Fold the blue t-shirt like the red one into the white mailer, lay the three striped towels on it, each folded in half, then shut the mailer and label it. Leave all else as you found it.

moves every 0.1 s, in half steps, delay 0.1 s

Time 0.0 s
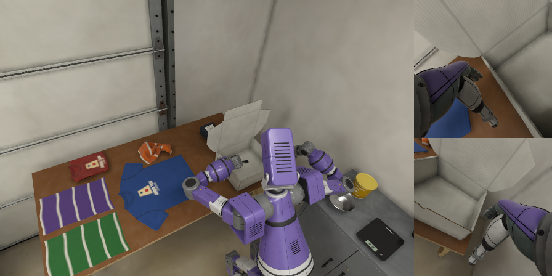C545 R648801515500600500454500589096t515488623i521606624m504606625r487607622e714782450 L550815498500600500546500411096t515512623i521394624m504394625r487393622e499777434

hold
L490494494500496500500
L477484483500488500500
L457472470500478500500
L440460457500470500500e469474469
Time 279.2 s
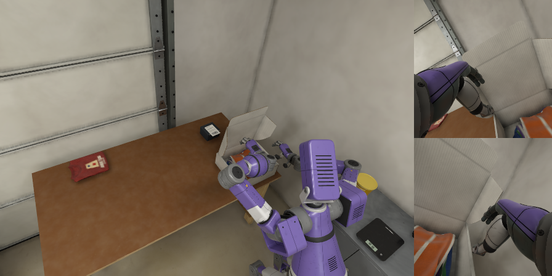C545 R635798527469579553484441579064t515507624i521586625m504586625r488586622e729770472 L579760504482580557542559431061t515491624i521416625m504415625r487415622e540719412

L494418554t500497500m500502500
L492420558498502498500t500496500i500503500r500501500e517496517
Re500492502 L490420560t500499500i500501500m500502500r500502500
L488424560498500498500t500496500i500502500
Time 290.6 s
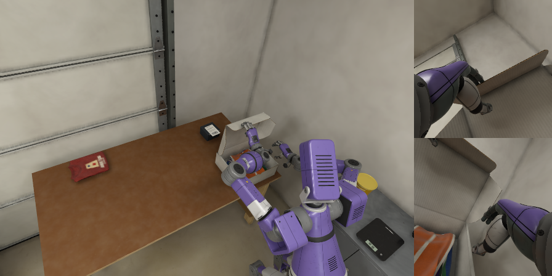C545 R635798528469579553484441579064t515507624i521586625m504586625r488586622e729769473 L578751527468538587519592467053t514487624i521419625m504419625r487419621e545734426

L503478468485506487500t501504500i500497500r500496500
L499480466485506487500i500497500m500498500e478470463
L495480464485506487500t500503500i500496500m500497500r500497500
L491482464485506487500t500503500r500497500
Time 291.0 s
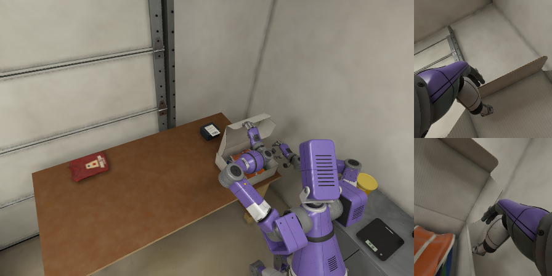C545 R635798528469579553484441579064t515507624i521586625m504586625r488586622e729769473 L579747520475549583525587457060t515491624i521416625m504415625r487415621e541728419

L489484466487508485500t500503500i500497500m500497500r500497500
L487486465487508485500t500503500i500498500r500497500
L487486467487508487500t500503500i500498500m500498500
L491488474490506492500i500498500m500498500
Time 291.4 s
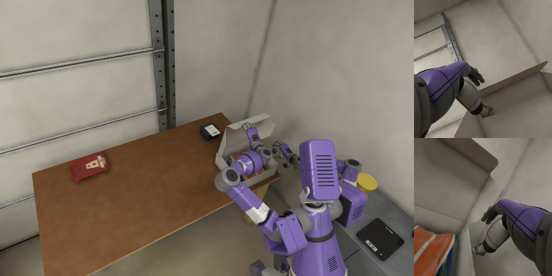C545 R635798528469579553484441579064t515507624i521586625m504586625r488586622e729769473 L577744513485559579531579447067t515494624i521412625m504412625r487411621e535726410

L495492482494504494500
hold
L500500498498500498500
L500500500e504490498
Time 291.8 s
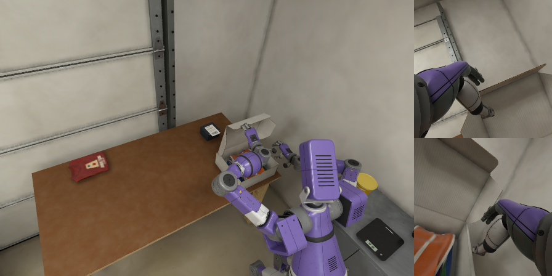C545 R635798528469579553484441579064t515507624i521586625m504586625r488586622e729769473 L576743509489563577532576443070t515496624i521411625m504411625r487411621e533725407

Le504494500
hold
R504494502500498502500 L498500500498502500500
R514478509496494504500 L494496502496508496500
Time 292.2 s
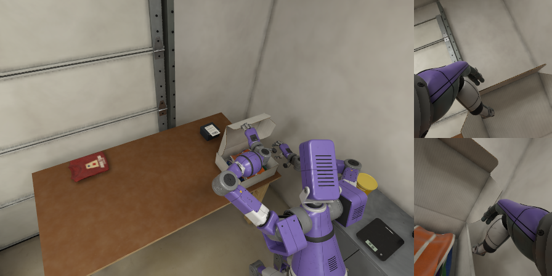C545 R635798527469579553483441579064t515507624i521586625m504586625r488586622e730768472 L576743509489563577533575443070t515496624i521411625m504411625r487411621e534725407

R527456513492488506500 L490492500492514492500m500501500
R541430522488480509500 L484490499489520486500
R551416524484474511500i500501500 L482486499487526483500
R555412526482474511500 L480486499485528481500e482496455
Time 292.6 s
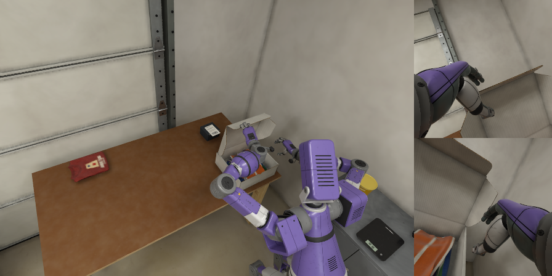C545 R641787531460581544478445581064t515507624i521586625m504586625r488586622e739761465 L574741509502568573531569435070t515496624i521411625m504411625r487411621e530726400

R555410526483474513500 L480486499485530481500t500499500i500501500e488494461
R553412526483476513500 L480486501487528481500e489500472
R549418526484476511500m500501500r500501500 L482486501487526481500t500498500i500502500r500501500e493504484
R547418526484476511500 L482488501487526481500t500499500i500501500e494504490
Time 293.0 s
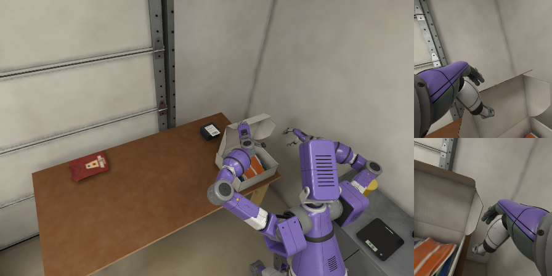C545 R652769535447581526468453582064t515507624i521587625m504586625r488586622e745755459 L571739509525574563525558422069t515495624i521411625m504411625r487411621e528725394

R549416526483474513500 L482488501487526481500t500499500i500501500e494510496
R549414526483474513500 L480486503487526481500m500501500
R549414526483474513500t500499500i500501500 L482486503485528481500
R549412526483472513500 L482488503485530481500
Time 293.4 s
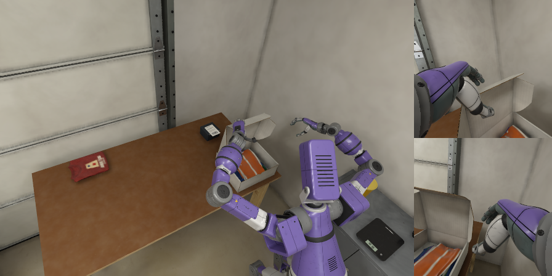C545 R662752540437578506457459581065t515507624i521587625m504587625r488587622e742752463 L568736509545574549517547413067t515494624i521412625m504412625r487412621e527729396

R547414526484474511500 L484490501487530483500
R539430522488478509500 L488492502489524486500
R529448515492484508500 L492492502493518488500
R516476507494492504500 L498496500496510494500
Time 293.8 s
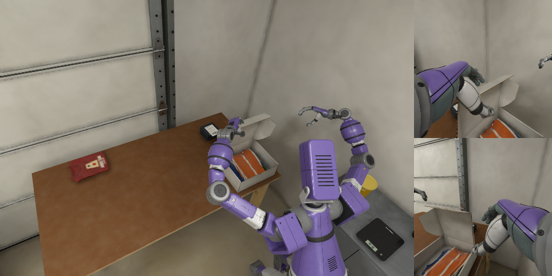C545 R671735544432572487446463576066t515506624i521587625m504587625r488587622e731747472 L565733509562572532505537407067t515494624i521413625m504412625r487412621e527735403

R506492502
hold
L500500500
hold
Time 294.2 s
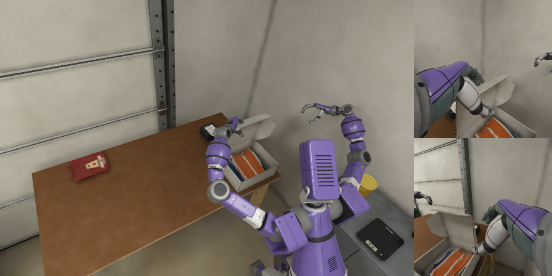C545 R672733545431571484445464575066t515506624i521587625m504587625r488587622e730746473 L565733509564571530502536407067t515494624i521413625m504412625r487412621e527736403

hold
hold
R500502502
hold
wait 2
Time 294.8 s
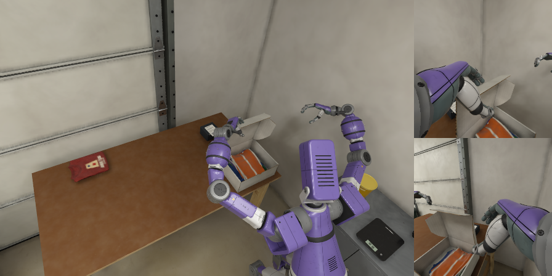C545 R672733545431571484445464576066t515506624i521587625m504587625r488587622e730746473 L565733509564571530502536407067t515494624i521413625m504412625r487412621e527736403

B504499505
B516496518
B531492536
B545489550
B549488555
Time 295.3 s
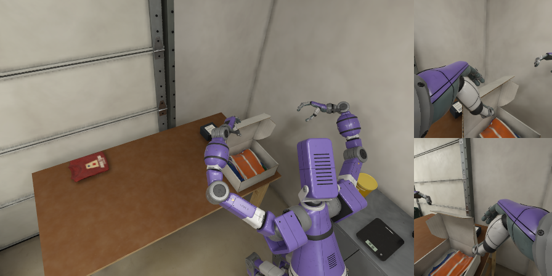C545 R659733554432571480440463572066t515506624i521587625m504587625r488587622e719746491 L555732510561571534509537408067t515494624i521413625m504412625r487412621e523736403

B546488551
B533491538
B517495520
hold
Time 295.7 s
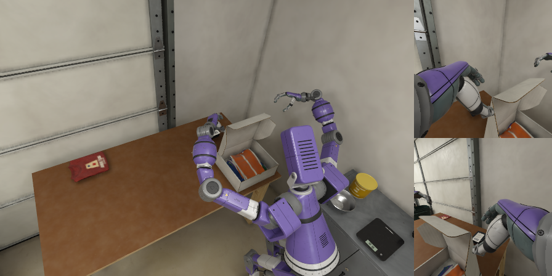C545 R631734573436571470431464563066t515506624i521587625m504587625r488587622e702746513 L534734516557571541521536409067t515494624i521413625m504412625r487412621e518736404

hold
R504496494
hold
hold
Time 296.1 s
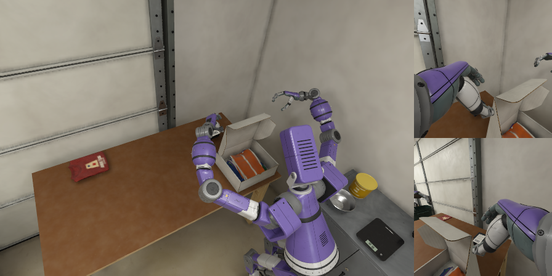C545 R632733571436571471431464563066t515506624i521587625m504587625r488587622e703746512 L535733514556571542521537409067t515494624i521413625m504412625r487412621e518736404

hold
hold
hold
hold
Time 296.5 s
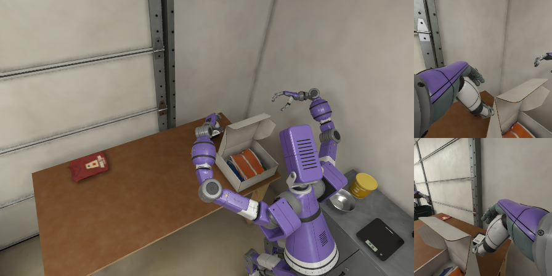C545 R632733572436571471431464563066t515506624i521587625m504587625r488587622e702746513 L534733515556571542521537409067t515494624i521413625m504412625r487412621e518736404

R496508502 L500508504
R494518502r500501500 L502518506
R492528502498502500500 L504530508498498498500
R490534502498504500500 L504536510498496498500
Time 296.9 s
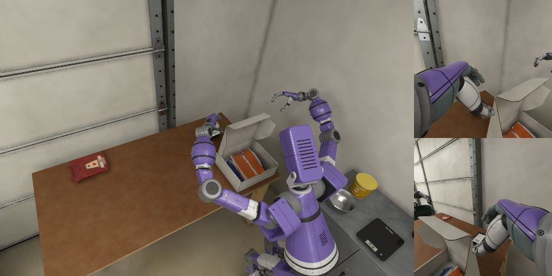C545 R631736572436571471431464563066t515506624i521587625m504587625r488588622e703748513 L535736516556571542521536409067t515494624i521413625m504412625r487412621e518737404

R486540501498504498500 L504540512498496498500
R486540501498502498500m500501500 L504540512498498498500
R486540503496502500500 L502540512498498498500
R486542503496504500500 L504542512496496498500
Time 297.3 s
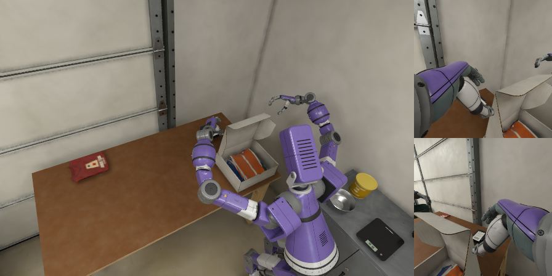C545 R628744572436571471432466565066t515506624i521587625m504588625r488588622e705751512 L535744518557571542524535409067t515494624i521413625m504412625r487412621e517740405

R488542502 L506540512
R488540500 L506540512498498498500e500508504
R486538499 L506540512
R486540499m500499500 L508542510500500500500
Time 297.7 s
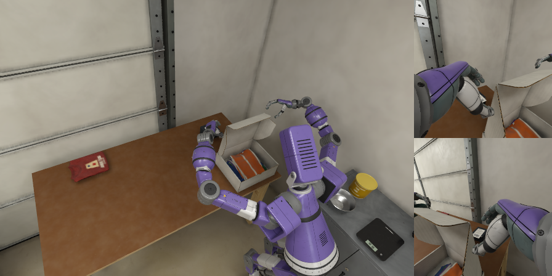C545 R625752573436571471434467567067t515506624i521587625m504588625r488588622e706754511 L536752521557571542526533409067t515494624i521413625m504412625r487412621e517743406

R488540500 L508542510
R488540498t500501500i500499500r500499500 L510538510t500499500i500501500r500501500
R484536495m500499500 L513536513m500501500
R478530491t500502500i500498500m500498500r500498500 L517530513502502500500t500498500i500502500m500502500r500502500
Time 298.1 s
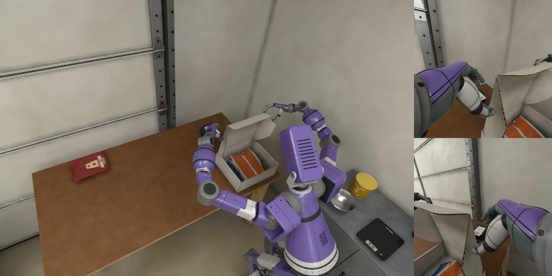C545 R622760572436571471433467567066t515506624i521587625m504587625r488588622e707757511 L538760523557571542526533409067t515494624i521413625m504412625r487412621e517746408

R473522485502498500500t501505500i500497500 L525524515502502502500t500495500i500504500
R469516481t500502500m500498500 L531516517502502502500t500498500i500503500m500502500r500502500
R467508477502498500500t501504500i500497500r500498500e502498500 L535506517502502502500t500495500i500503500r500503500e509488518
R467504477504496502500t501511499i500493500m500496499r500497500e500498500 L537502518502504502500t501488499i500507500m500504499
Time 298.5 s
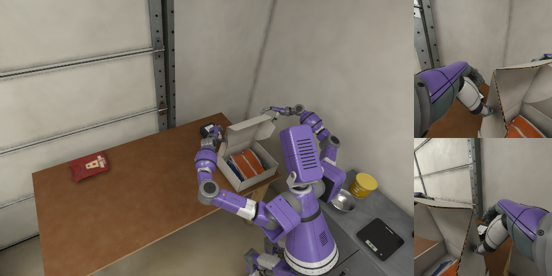C545 R617765569436571471433466566061t514509624i521584625m504585625r488586622e707758511 L543765526557571542524534409061t514491624i521416625m504414626r487414621e518747411

R473500479t502518498i500490499m500494499e500500500 L531500513t502482499i500510500m500506499
R479502485t502519498i500490499m500493499 L524502511502502500500t502483498i500509499m500506499
R488500492t502494501i500504501m500501501 L512500506t501506500i500495500m500500501
Rt502489501i500508501m500503501 L508500502t501512501
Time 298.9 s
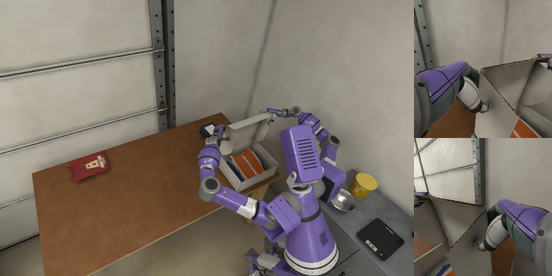C545 R612765565436571471432464564041t514521623i521576625m504579624r488584622e707758511 L549765529557571541522535409042t514479624i521424625m504420625r487416621e519746413

Rt503486501 Lt502514501i500492501
R498500500500500500500t503491500i500503500 Lt503509501i500498501m500499500
Lt503505500
Rt503499500i500499500 Lt503502500i500502500
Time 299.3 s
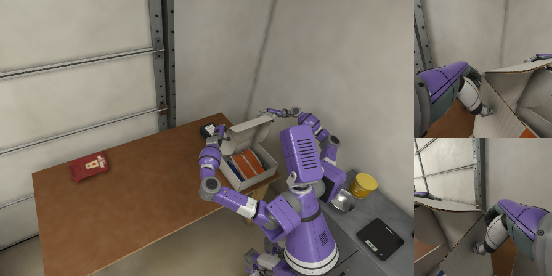C545 R611765565436571471432464564062t514506624i521584626m504583625r488584622e707758511 L550765529557571541522536409062t514494625i521416626m504418626r487416621e519746413

Rt503501501 Lt503499500
Rt503503501 Lt503497500
Rt503505501 Lt503496500
Rt503506500e496516502 Lt503495500
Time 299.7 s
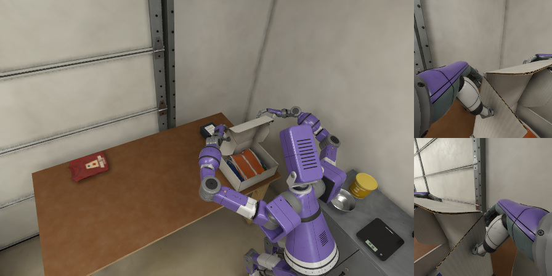C545 R612765565436571471432465564062t514506625i521583626m504583625r488584622e707758511 L550765529557571541522536409061t515494624i521418626m504418626r487416621e519746413

Rt503506500e494526502
R498502500500500500500t504506500e490530504 Lt503496501
Rt503505500e488530504 Lt502496501
Rt503505500e486532503
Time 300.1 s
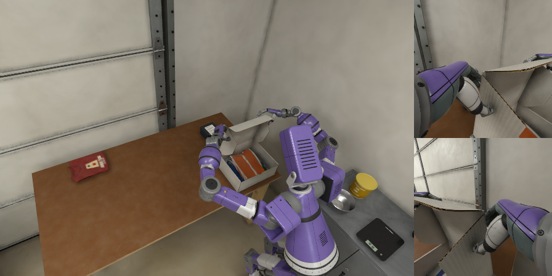C545 R612765565436571471431464563058t515509624i521583626m504583625r488584622e705764512 L550765529557571541522535409057t515490625i521418626m504418626r487416621e519746413

Re486534501 Lt502497500
Rt503504500e482534503
Re480538501
Re474540503
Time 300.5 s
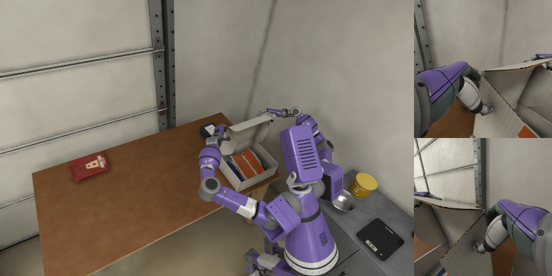C545 R611765565436571471431464563056t515511624i521583626m504583625r488584622e701771512 L550765529557571541522535409055t515488625i521418626m504418626r487416621e519746413

R500502498t502502500i500499500r500499500e476538501 Lt501499500r500502500
R502504492502498502500m500499500e490530496 L504502494504500502500m500501500
R505506484506498504500e508522490 L508504488508500506500
R511508476512500506500 L513508479512500508500t502499500
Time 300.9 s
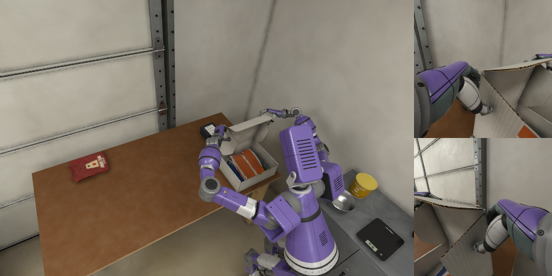C545 R612765564435571472431462562055t514512624i521582626m504582626r488583622e699777512 L550765528556571543521538410055t515488624i521418626m504418626r487418621e518746412

R515510473514500509500 L517510475514500509500t502500500
R517512469516500509500 L519512471516500509500
R517514469516500511500 L519514471516500509500
R517516469516500511500 L521516471516500509500
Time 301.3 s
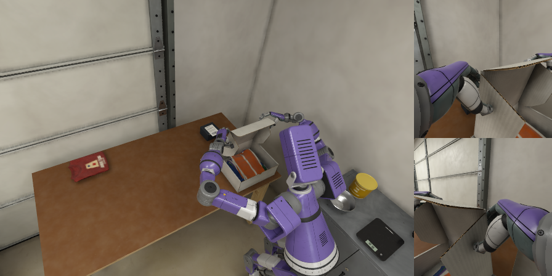C545 R615767558431570480434451557054t514512624i521582626m504582626r488583622e708780506 L553767522551570551518549415055t515488624i521418626m504418626r487418621e517743405

R515518469514500509500 L523516471516502509500
R515518469516500509500 L521516469516502509500
R517520469516500511500t503500501 L515518469516500509500e516446493
R515522469516498511500 L513520471516498509500e502486488
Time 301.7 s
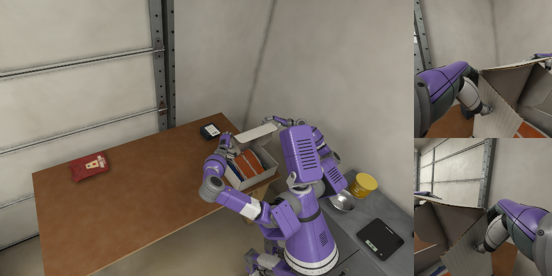C545 R619770552426567488438441551054t515513624i521582626m504582626r488583622e716783499 L557770516547567558514559421055t514488624i521418626m504418626r487418621e520728402

R515524469516498511500 L515522471518498511500t503500500e494508488
R515526471516500511500t503500500 L517524473518500511500e491518488
R515526473518500511500t503500500 L517524473516500509500e487530485
R515526473516500509500 L517524475516500509500e485538483
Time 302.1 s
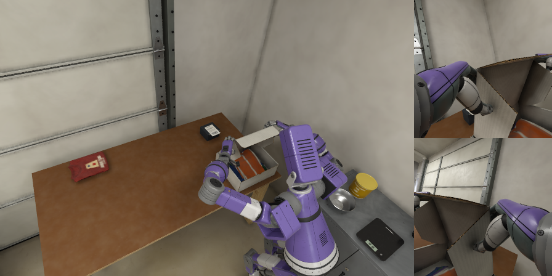C545 R622775547422562496443431543054t516512625i521582626m504582626r488583622e719792490 L560775510542562566510569428055t515488624i521417626m504418626r487418621e518731399

R513522477514500509500 L515522477514500509500e487538485
R509516484508500504500t502499500 L509514486i500501499e490528490
Le496510496
L502502500502500500500
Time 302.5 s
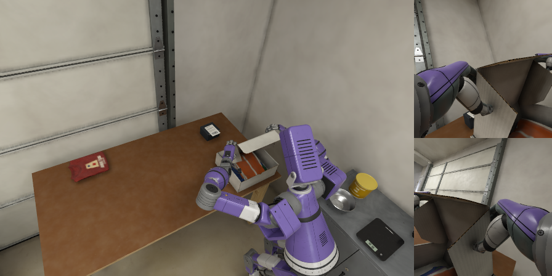C545 R624777543420559500445426539055t516512625i521582626m504582626r488583622e719798485 L562777507540560570507574433055t515488624i521418625m504418626r487418621e516737397

L502502500t502500500i500501500
Rt501500500
R500500500t501499500m500501500 Li500500501m500499500r500499500
R508500504500500502500 L500504498500502504500t501501501
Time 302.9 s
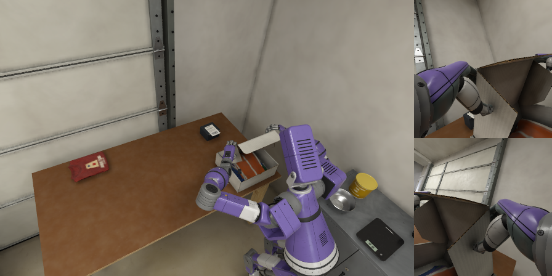C545 R624778543420560499445426539055t516511625i521582626m504582626r488583622e719798485 L562777507540559570507574433055t516488624i521418625m504418626r487418621e516737397

R518500509500502502500t501497500i500502500m500503500r500502500 L500508492500506508500t501502501i500499501m500498500r500498500e496514492
R527500519498502502500 L503512486501508514500i500499500e493526484
R533496527494504500500t501497500i500503500m500503500r500503500 L505516482503510520500t501503500i500499500m500498500r500498500e491530478
R535490535490504498500t500497500i500504500m500503500r500504500 L509522480505508522500e491532478
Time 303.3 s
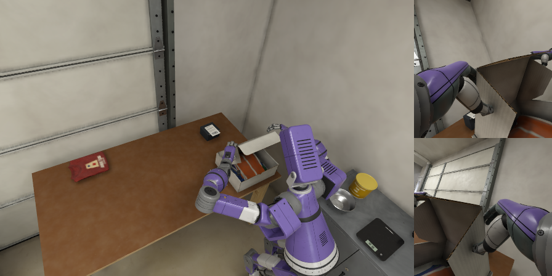C545 R629777547419559500446426541061t516508625i521584626m504585625r488585622e719799485 L562780505537562569496575434060t515490625i521415626m504416626r487416621e515741394

R530488541486504495500m500503500 L509524480507508520500e493532482
R518496545486502493500t499499500 L509524482509506516500t501502500m500499500e493526486
R508512544488498490500 L509524482509504514500i501502500
R498526542491496486500t499501500 L509524484512502510500t499497500i500501500m500501500r500504500
